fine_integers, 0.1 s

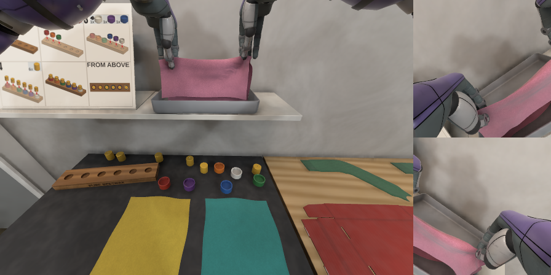R 577 -95 509, 10 0 -100, 100 -1 10, 0, tips 16 44 122, 18 56 125, 4 48 125, -12 47 122. L 578 91 488, 9 0 -100, -100 1 -9, 1, tips 16 -40 122, 21 -55 124, 4 -58 124, -13 -54 122. Base. Head 0 35. Camera 173 0 536, 82 0 -57, 0 -100 0
57690,-9504,50918,21796,21649,1034,0,1621,4431,12177,1821,5637,12463,377,4823,12542,-1245,4706,12192,57783,9134,48778,-21651,21788,-974,120,1588,-4036,12189,2133,-5477,12423,386,-5835,12397,-1279,-5363,12156,0,0,0,9,6116

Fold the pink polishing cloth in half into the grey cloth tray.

58035,-9504,49987,21819,21671,992,0,1955,6883,10860,1963,3794,11645,455,3868,12032,-1245,4700,12193,58078,9132,47884,-21661,21792,-969,16,1601,-4269,12106,2108,-5203,12329,383,-5905,12392,-1280,-5356,12158,-4,13,0,14,6121
